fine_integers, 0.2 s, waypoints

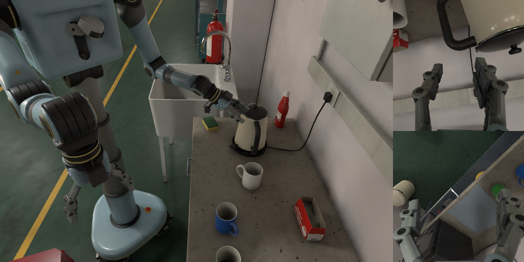R 628 -241 425, 0 0 -100, 0 100 0, 104. L 511 441 259, 61 52 -59, -50 84 22, 49. Camera 1010 -324 894, -56 54 -63, 69 72 0
62835,-24135,42466,24,31399,-8,10400,51100,44091,25904,-4775,22095,5388,4921

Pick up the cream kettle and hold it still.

62858,-24126,42467,32,31399,-2,10397,51430,41550,22904,-7900,20759,4581,4922
